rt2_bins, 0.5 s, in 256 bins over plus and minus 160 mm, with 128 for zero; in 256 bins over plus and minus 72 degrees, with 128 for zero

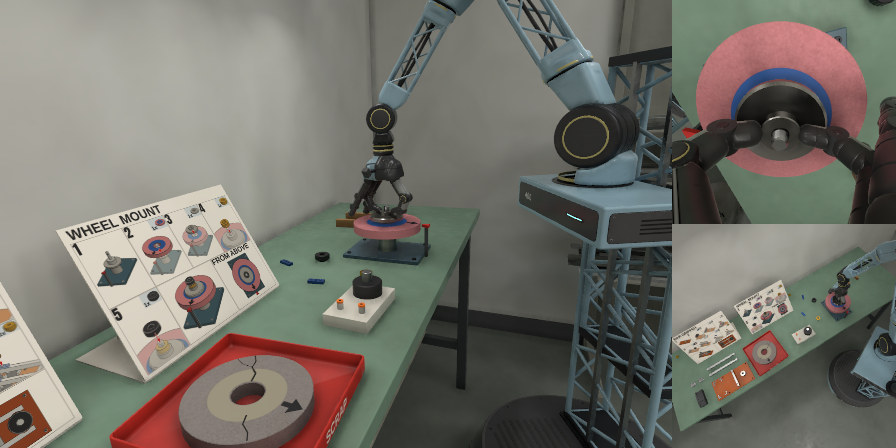R 506 -261 124, -1 0 -100, 75 -66 -1, 34, tips 0 -33 158, 30 107 171, 0 24 160, -30 95 176. Camera 636 943 439, 2 -96 -27, -100 0 -6

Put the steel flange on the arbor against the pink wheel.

0 128 128 122 128 128 128 223 128 128 128 128 128 128 128 128 128 128 128 128
